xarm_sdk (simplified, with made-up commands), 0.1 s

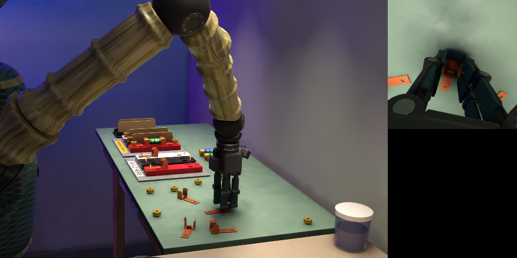R 693 -157 35, 1 -1 -100, -3 -100 1, 30. Base. Camera -19 -1398 621, 42 87 -26, 90 -43 3
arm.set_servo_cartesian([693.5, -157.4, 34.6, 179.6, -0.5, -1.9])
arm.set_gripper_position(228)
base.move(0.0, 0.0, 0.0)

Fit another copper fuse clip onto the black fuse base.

arm.set_servo_cartesian([693.3, -156.8, 44.3, 179.6, -0.5, -1.9])
arm.set_gripper_position(206)
base.move(0.1, 0.0, 0.0)
